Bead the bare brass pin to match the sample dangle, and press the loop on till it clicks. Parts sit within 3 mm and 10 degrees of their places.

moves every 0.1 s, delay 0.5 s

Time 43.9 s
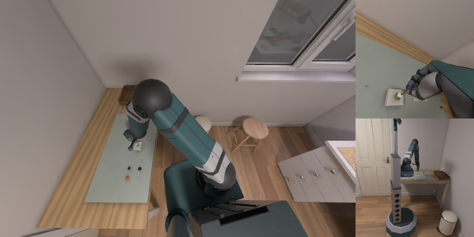C555 R424683335500600500414500551004t516538624i524556625m507556626e484552303

R500508500
R500510499
R500512499
R500512500
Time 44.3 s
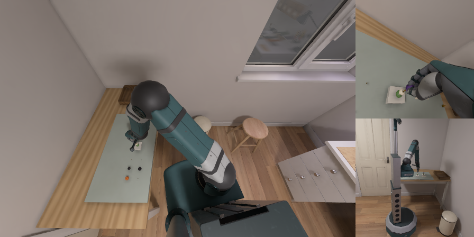C555 R425688335500600500414500552004t516538624i524556625m507556626e482555305

R500509500
R500505500
hold
hold
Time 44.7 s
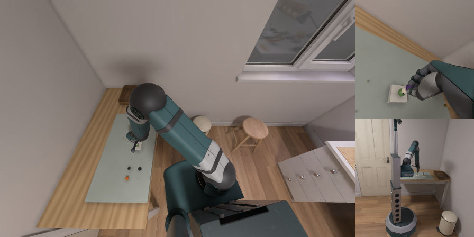C555 R425692335500600500414500552004t516538624i524556625m507556626e480558307

Rt501509497m499494497
Rt501507498m500495498
Rt500502499i500499499m500498499
Rt500499500i500501500m500501500
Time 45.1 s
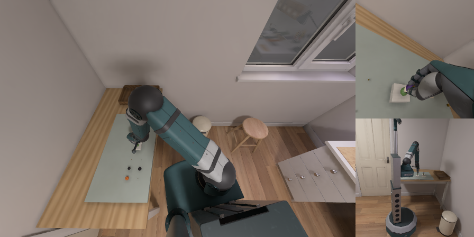C555 R425695335500600500414500552004t516538624i524556625m507557626e478560307

Rt500497500i500503500m500504500
Rt500495500i500505500m500506500
Rt499491500i500509500m500510500
Rt499493500i500507500m500506500
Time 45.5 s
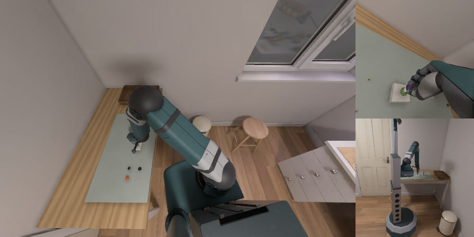C555 R425695335500600500414500552004t516537624i524557625m506556626e478560307

Rt500496500i500503500
Rt500499500
hold
Rm500499500
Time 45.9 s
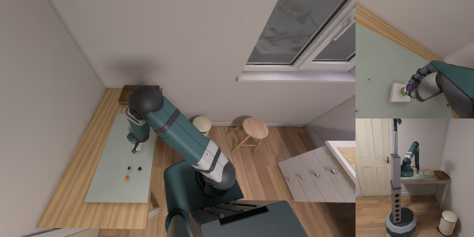C555 R425695335500600500414500552016t516532624i524562625m506563625e478560307

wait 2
Rt500499500i500502501
Rt500491502i499512503m499492494
Rt500477502i498526502m499481477
Rt500467500i494531499m500480461
Rt500470497i495527496m502489464
Ri494515496m501499476
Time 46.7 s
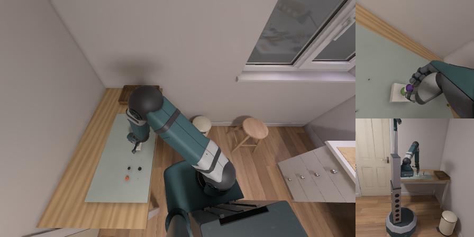C555 R425695335500600500414500552023t515528624i524566625m506565625e478560307

Rm500500488
Rt500497499
Rm500499497
R501494500t500511501i499489501
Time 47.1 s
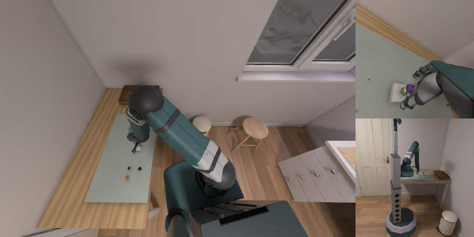C555 R425695335500600500414500552061t515496625i519600626m506543587e478560307

R501484500t500516501
R501477506500501500500t500514501i500487501
R502474516500504500500t500512500i500487500
R504479528500506500500t500512500i500487500
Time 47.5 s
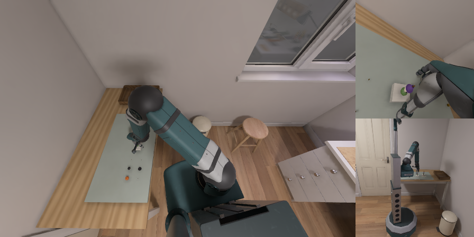C555 R425695335500600500414500552071t515488623i515606624m506543575e478560307

R506488539500508500500t500513500i500488500
R506494544500508500500t500511500i500488500
R507496546500508500500t500509500i500490500
R508498547500508500500t500503500i500495500
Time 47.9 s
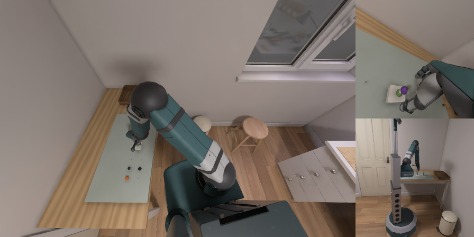C555 R426686338500600500416500554046t515505625i515589625m506543574e483554306

R508500547500508500500t500502500i500497500
R508504546500507500500t500500499
R508509545501507500500t501505499i501494499m500500499
R508514544501507500500t500502500i500498500m500501500
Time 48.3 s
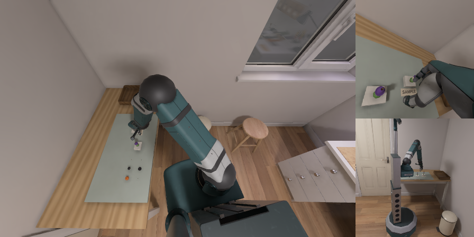C555 R427683353500600500422500562026t515518625i515575625m506543574e487553310

R508518543500506500500t500505499i500495499m500500499
R507520542501506500500t500500501i500502500m500500501
R507521541501506500500
R507520540501505500500
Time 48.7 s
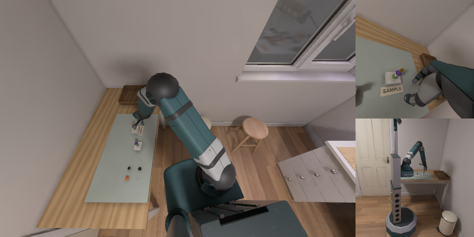C555 R430684373500600500430500571021t515521624i515571625m506543574e489558318

R507520538501505500500t500499500
R506518531501504501500
R504516521
R502511511501501500500
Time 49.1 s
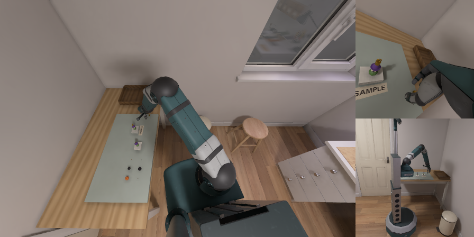C555 R433691391500600499436501577016t515524624i516568625m506543574e489568328

R502505505
hold
hold
hold
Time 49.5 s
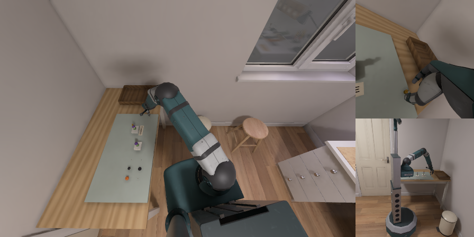C555 R435701406500600500442500581019t515523625i516570625m506543574e489583337

hold
hold
hold
R499507500t500503499
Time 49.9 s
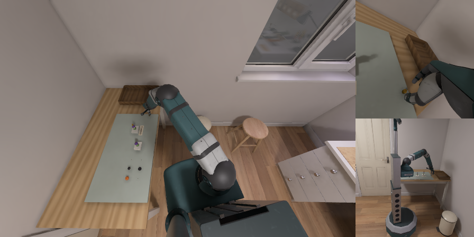C555 R435702408500600500442500581019t515523625i516570625m506543574e489584338

R499514501t500507499i500496500m500500498
R500517501t500501500i500501500m499500500
R500515500t500504500i500497500m500500499
R500512500t500500501i499498500m500500501
R500508500t500502500i500497500
R501505500t500499500i500499500
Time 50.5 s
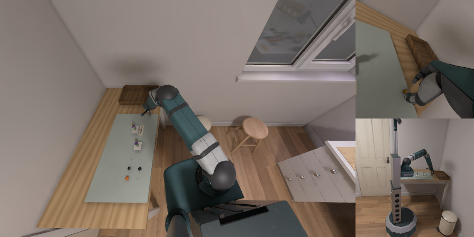C555 R435704408500600500442500581017t515525624i516570625m506543574e489585339

hold
hold
Rt500499500
Rt500504500i500496500
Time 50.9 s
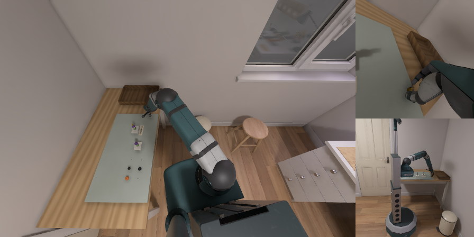C555 R435710408500600500442500581012t515528624i515567625m506543574e488590340

hold
Rt500504500
Rt500504500i500496500
Rt500504500i500496500
Rt500504500i500496500
Rt499504500i500495500
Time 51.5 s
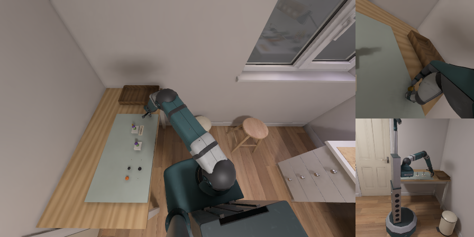C555 R435711408500600500442500581010t515529624i516565625m506543574e488591340

Rt500504500
Rt500502499i500498499
Rt501505498i501494498m500500498
R500500499t501506498m500500497
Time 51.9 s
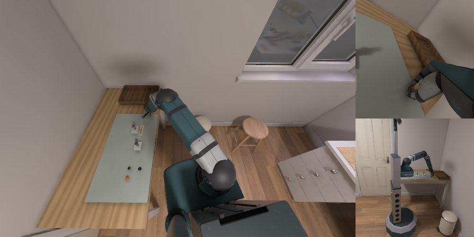C555 R435711408500600500442500581003t515534624i516560625m506543574e488591340

R500492499t501507498i501493498m500500497
R499484496m500500497
R497480483500498500500m500500497
R495481468500496500500m500500497
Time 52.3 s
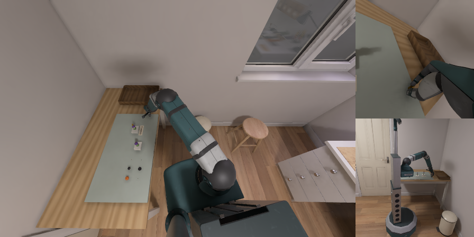C555 R435711408500600500442500581001t515535624i516559625m506543574e488591340

R494483459500495500500
R493484454500494500500m500500497
R492484452499493500500
R492485451499493500500
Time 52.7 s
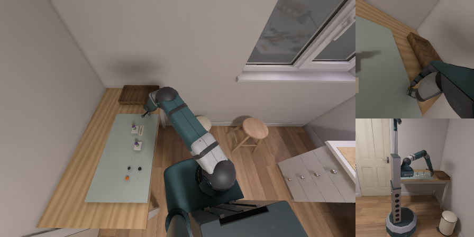C555 R435706406500600500442500581000t515536624i516558625m506544571e488588339

R491485450499493500500m500501498
R491485450499492499500
R491485451499492499500
R491485451499492500500
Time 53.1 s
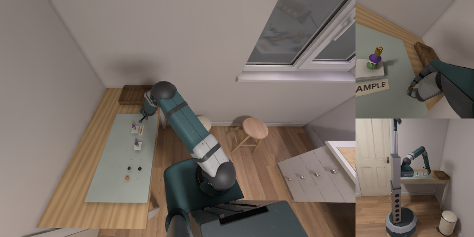C555 R432698386499600501434499575000t515536624i516558625m506544567e486572329

R491485450500491500500
R491485451500491500500
R492486454499492500500
R493488459499492500500
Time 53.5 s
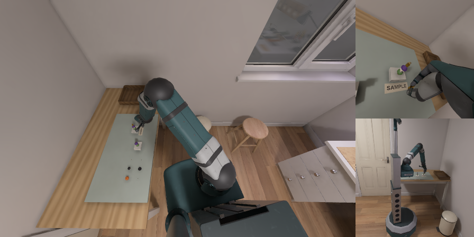C555 R429691365500600500426500567001t515536624i516558625m506545565e485562319

R494493468500494500500
R495498478499496500500
R497500488
R498500495500499500500
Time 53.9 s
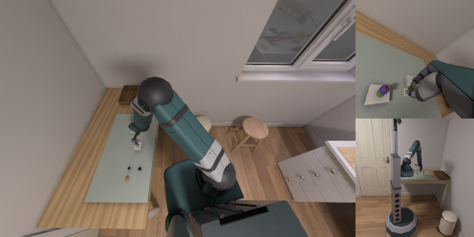C555 R426686347499600501419499558001t515536624i516558625m506545565e485556311

hold
hold
R500500500
hold
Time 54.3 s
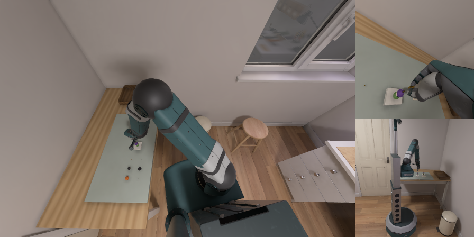C555 R424683335500600500414500552001t515536624i516558625m506545565e484551303

hold
R502505501
R502510501
R502512501
R501511500
R500508500
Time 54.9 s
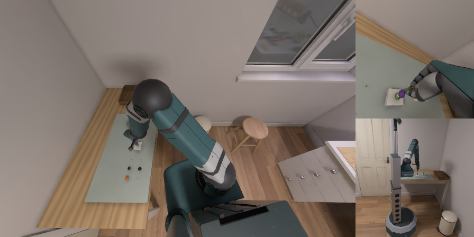C555 R424683335499600500414499551001t515536624i516558625m506545565e484552303

R500506500
R501506500
R501505500
R500503500
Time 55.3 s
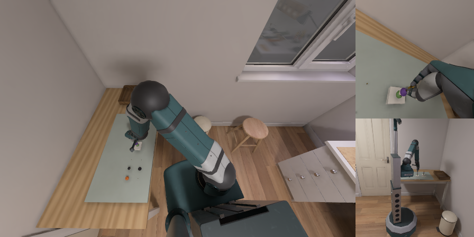C555 R425688335500600500414499551001t515536624i516558625m506545565e482555305

hold
hold
Rt501505499i501495499
Rt500502500i500498500
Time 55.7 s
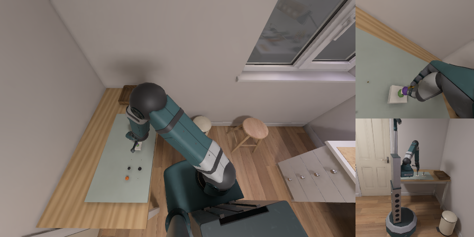C555 R425690335500600500414499551001t515536624i516558625m506545565e481556306

Rt500499500i500501500
Rt500497500i500503500
Rt500496500i499504500
hold
Rm500499503
Rt500498500m500499505
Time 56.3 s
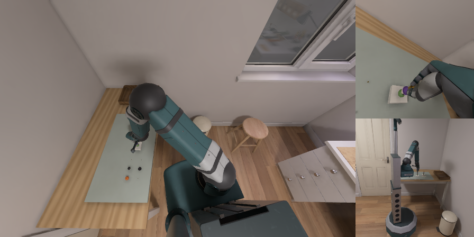C555 R425691335499600500414499551002t515535624i516559626m506545565e480557306

Rm500501504
Ri500501499m500501504
Rm500500502
Rm500500502
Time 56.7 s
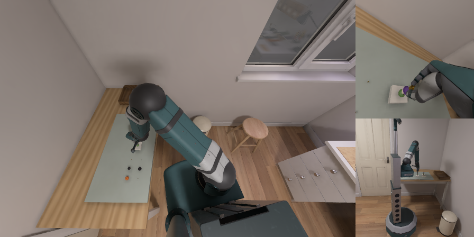C555 R425691335499600500414499551007t515531624i515563626m506545565e480557306

Rm500500502
R500499500502497499500
R500498499505493499500
R500497499508489499500m500499501
R500497498510487498500
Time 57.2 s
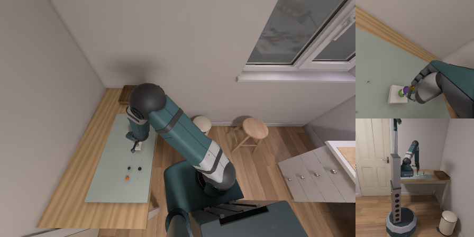C555 R425691335499600500414499551009t515530624i515564625m507544571e480557306

R499497498511486498500m500499501
R499498498512486498500
R500498498512486499500
R501499497512487499500
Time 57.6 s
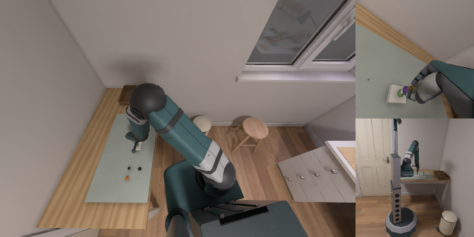C555 R425690335501600508410497543009t515530624i515564625m507544573e480556305

R501499497512487499500
R500500498513487499500
R500501498513487499500
R501501498513488499500
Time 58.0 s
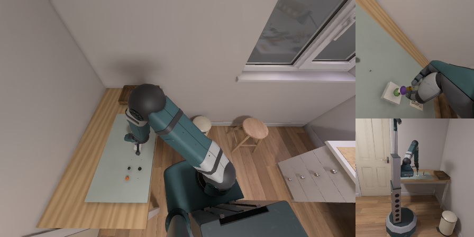C555 R424689335500597523403494525009t515530624i515564625m507543574e480556304

R501501498513489500500
R502502497513489501500
R501502498511491501500
R501501499508494501500
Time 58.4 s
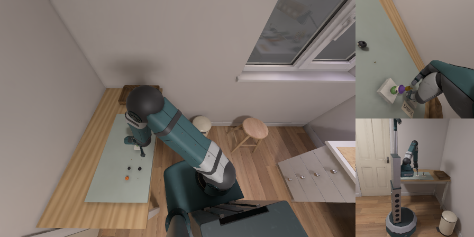C555 R425689335495591540400493504009t515530624i515564625m507543574e479557303

R501500500505497501500
hold
R500500500
hold
